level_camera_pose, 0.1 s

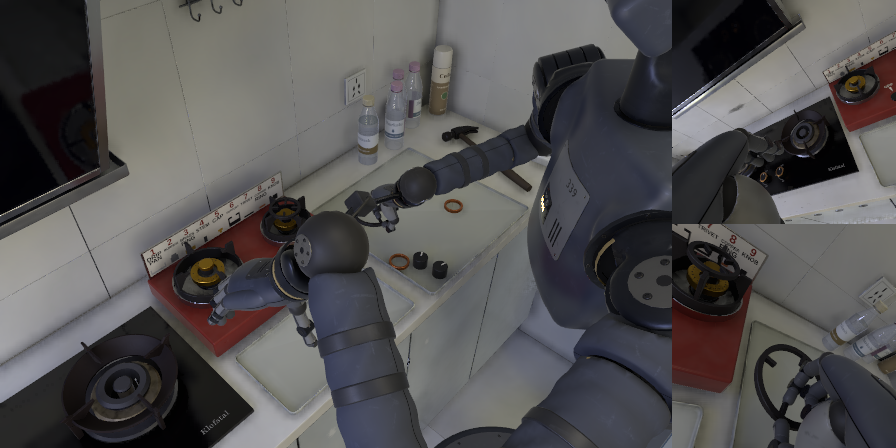R 84 906 990, -1 100 4, -41 -4 91, 7, tips 18 32 106, 18 63 108, 6 45 63, -10 43 56, -22 41 51. L -100 590 463, 0 100 0, 88 0 -48, 96, tips 15 12 123, 21 -106 124, 4 -106 125, -13 -107 122, -28 -104 102. Base. Camera 1026, -2 67 74, 100 3 0
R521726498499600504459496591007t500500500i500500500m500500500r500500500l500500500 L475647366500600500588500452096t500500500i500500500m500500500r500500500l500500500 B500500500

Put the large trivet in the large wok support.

R509721494498600503444496583000t503525484i506473481r500499500 L475648366
